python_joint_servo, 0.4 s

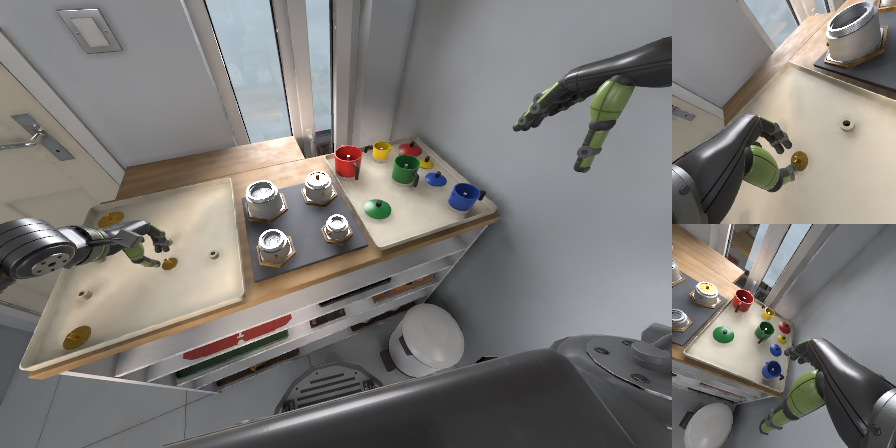R joints 46 94 -2 116 97 -95 26, 343 -409 313, 0 0 -100, 100 0 0, 96, tips 15 -12 123, 21 106 124, 4 106 125, -13 107 122, -28 104 102. L joints 83 81 -93 120 58 -53 47, 453 337 49, 1 -1 -100, -100 6 -1, 24, tips 15 -27 124, 24 -66 125, 6 -66 125, -10 -41 66, -22 -39 60. Torso joints 407. Base. Camera 96 -16 501, 62 -13 -77, -20 -98 0
right.servo_j([0.808, 1.639, -0.034, 2.032, 1.691, -1.656, 0.460])
right.gripper.move(0.096)
right.move_thumb(0.015, -0.012, 0.123)
right.move_index(0.021, 0.106, 0.124)
right.move_middle(0.004, 0.106, 0.125)
right.move_ring(-0.013, 0.107, 0.122)
right.move_little(-0.028, 0.104, 0.102)
left.servo_j([1.444, 1.406, -1.615, 2.088, 1.008, -0.927, 0.821])
left.gripper.move(0.024)
left.move_thumb(0.015, -0.027, 0.124)
left.move_index(0.024, -0.066, 0.125)
left.move_middle(0.006, -0.066, 0.125)
left.move_ring(-0.010, -0.041, 0.066)
left.move_little(-0.022, -0.039, 0.060)
torso.move(0.407)
base.move(0.000, 0.000, 0.000)

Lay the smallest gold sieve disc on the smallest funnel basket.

left.servo_j([1.442, 1.402, -1.616, 2.088, 1.003, -0.927, 0.826])
left.move_middle(0.006, -0.067, 0.125)
left.move_little(-0.021, -0.039, 0.059)
